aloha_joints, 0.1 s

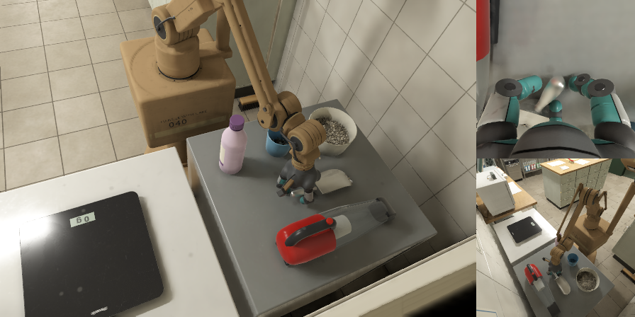R joints -16 43 135 1 78 -162, 637 181 28, 20 7 -98, -98 4 -20, 46, tips 0 -33 120, 28 16 119, -29 17 120. Torso joints 69. Camera 949 -234 858, -47 29 -83, 38 92 10
[-0.286, 0.759, 2.360, 0.009, 1.356, -2.821, 0.34, 0.000, -0.033, 0.120, 0.028, 0.016, 0.119, -0.029, 0.017, 0.120, 0.069]

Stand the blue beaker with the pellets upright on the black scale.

[-0.287, 0.735, 2.344, 0.009, 1.355, -2.821, 0.37, 0.000, -0.036, 0.120, 0.031, 0.018, 0.120, -0.031, 0.018, 0.120, 0.069]
